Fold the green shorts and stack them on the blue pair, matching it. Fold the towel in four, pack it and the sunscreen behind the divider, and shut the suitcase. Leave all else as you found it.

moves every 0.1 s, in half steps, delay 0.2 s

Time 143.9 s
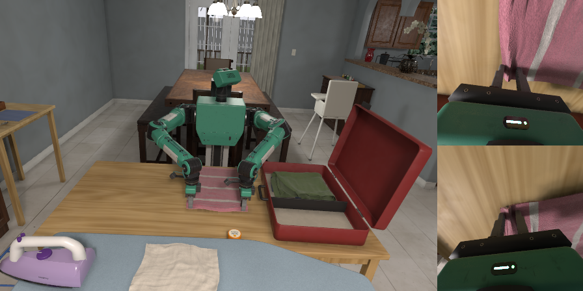C524 R477712532500600500499500600021e422645607 L540711531500600500499500600021e588633608

R499504510 L502504510
R499506510502500501495 L501506508500500500494
R499504510 L501506508
R501504508500500500496 L502504510500500500497
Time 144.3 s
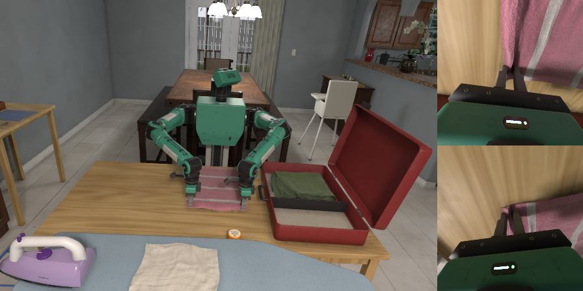C524 R477712533500600499499501600011e420645608 L540711532500600500499500600010e589632609

R499506507 L501504511
R499506510 L501506511
R499504510
R499504510 L501504508
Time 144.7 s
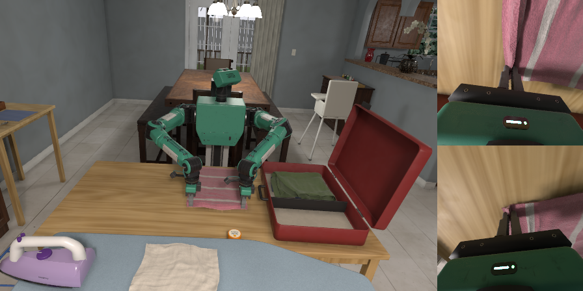C524 R477712534500600499499501600006e419645608 L540711533500600499499501600006e590632609

R499506507503500500490
hold
L502506504
hold
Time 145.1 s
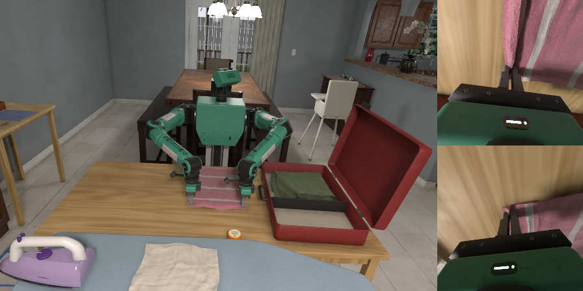C524 R477712535500600500499500600004e418645608 L540710534500600499499501600006e591631609

hold
R499504504 L502504504
R500498506 L500500506
R499484507 L501486508
R499468510 L501468511501502498500
R501448517 L501448517
R500438521499502502500 L502440523
R501438527 L500440528
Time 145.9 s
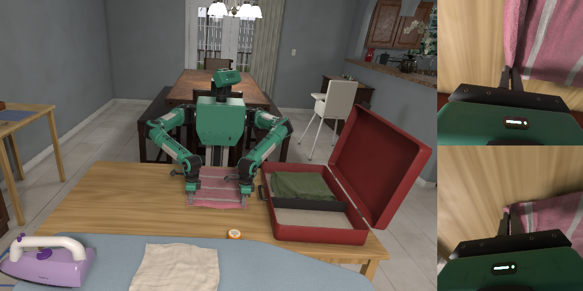C524 R477709536500600501499499600004e418644609 L540708535500600500499500600006e592629610

R501444530497500500500e484468510 L499446533e513462516
R502448535 L502450538497500500500
R500448544496500499500 L503450547496500499500
R502452551494500500500 L503454552494500500500
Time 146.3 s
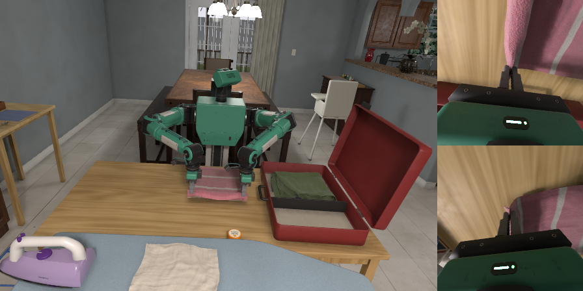C524 R477696541500600499500501600004e413637611 L540696540500600500500500600006e596621613

R500458552494500500500 L502460554494500500500
R503464555494500500500 L502466557494500500500
R503470555493500499500e472480518 L502470557493500499500
R502478551493500499500e476482516 L503476549493500499500
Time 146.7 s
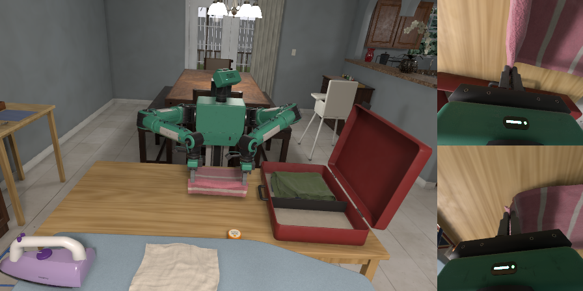C524 R477687550500600495500505600004e406631615 L540686550500600495500505600006e604612619

R501484540494500500500 L501484540494500500500
R502492523 L501494524
R501498508 Le499496502
hold
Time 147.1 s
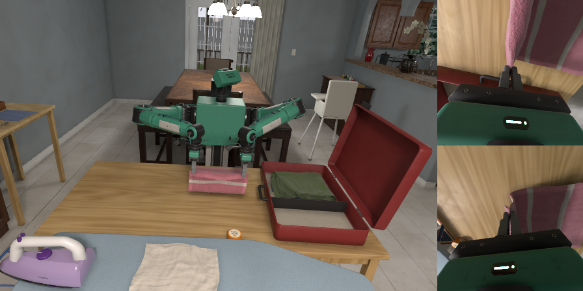C524 R477682561500600490500510600004e400627619 L540681561500600490500510600006e610606624

L499496502
hold
hold
hold
